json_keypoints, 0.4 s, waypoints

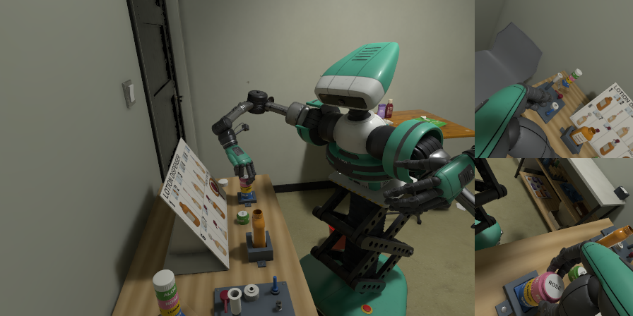R 464 -202 93, -1 -2 -100, -14 99 -1, 37, tips 15 21 124, 24 73 125, 6 72 125, -10 41 57, -22 41 52. L 398 339 305, 35 -87 -35, -88 -43 21, 96, tips 15 12 123, 21 -106 124, 4 -106 125, -13 -107 122, -28 -104 102. Base. Camera 950 651 623, -43 -80 -41, -86 50 -6
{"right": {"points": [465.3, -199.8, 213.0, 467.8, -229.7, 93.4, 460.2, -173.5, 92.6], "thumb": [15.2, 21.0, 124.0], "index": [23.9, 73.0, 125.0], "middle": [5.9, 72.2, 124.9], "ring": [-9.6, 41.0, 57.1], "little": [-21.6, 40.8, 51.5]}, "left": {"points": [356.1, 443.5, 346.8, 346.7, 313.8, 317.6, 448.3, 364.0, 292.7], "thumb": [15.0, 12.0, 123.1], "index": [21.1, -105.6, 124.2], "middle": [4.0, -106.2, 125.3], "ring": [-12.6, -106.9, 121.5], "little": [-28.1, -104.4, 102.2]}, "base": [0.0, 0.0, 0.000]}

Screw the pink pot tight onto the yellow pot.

{"right": {"points": [463.6, -200.2, 213.2, 449.1, -215.9, 93.3, 476.9, -184.3, 93.2], "thumb": [18.0, 45.9, 117.0], "index": [22.1, 60.1, 122.2], "middle": [6.3, 59.4, 120.8], "ring": [-10.3, 43.6, 55.4], "little": [-21.3, 40.8, 51.3]}, "left": {"points": [355.9, 443.6, 346.9, 346.6, 313.9, 317.7, 448.2, 364.0, 292.8]}, "base": [0.0, 0.1, 0.000]}
